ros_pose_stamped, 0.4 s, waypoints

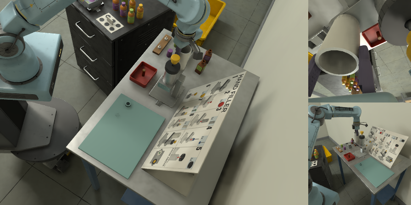R 674 -23 1032, 0 0 -100, -78 -62 0, 56. Base. Camera 480 -621 1689, 13 50 -86, 99 -2 14
pose: {position: {x: 0.6745, y: -0.0230, z: 1.0318}, orientation: {x: -0.900, y: 0.435, z: -0.001, w: 0.000}}
gripper: {position: 0.0555}
base: {forward: 0.0000, left: 0.0000, turn_left: 0.000}

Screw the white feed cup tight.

pose: {position: {x: 0.6742, y: -0.0223, z: 1.0319}, orientation: {x: -0.886, y: 0.464, z: 0.002, w: 0.003}}
gripper: {position: 0.0444}
